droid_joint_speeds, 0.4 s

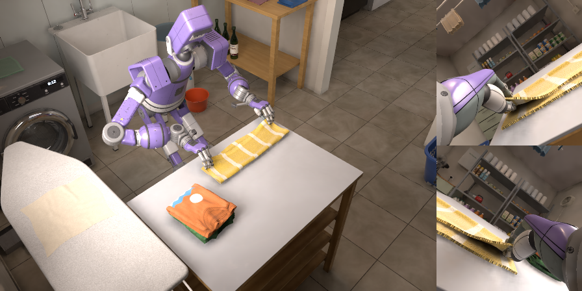R joints 60 68 -67 135 -35 -65 96, 504 -209 849, 70 0 -71, 71 0 70, 0, tips 15 38 124, 22 49 125, 3 48 125, -13 47 122. L joints 18 39 -14 137 -25 -45 56, 492 205 851, 70 0 -71, -71 0 -70, 0, tips 16 -38 126, 22 -54 126, 7 -50 127, -12 -47 122. Torso joints 339. Base. Camera 1480 -1016 2102, -56 49 -67, 68 73 -3

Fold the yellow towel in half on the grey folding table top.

[0.00, 0.00, 0.00, 0.01, 0.00, -0.01, -0.01, 1.00, 0.000, 0.000, 0.000, 0.000, 0.000, 0.000, 0.000, 0.000, 0.000, 0.000, 0.000, 0.000, -0.01, 0.01, 0.00, 0.02, 0.03, -0.02, -0.01, 1.00, 0.000, 0.000, 0.000, 0.000, 0.000, 0.000, 0.000, 0.000, 0.000, 0.000, 0.000, 0.000, 0.000, 0.000, 0.000, 0.000]
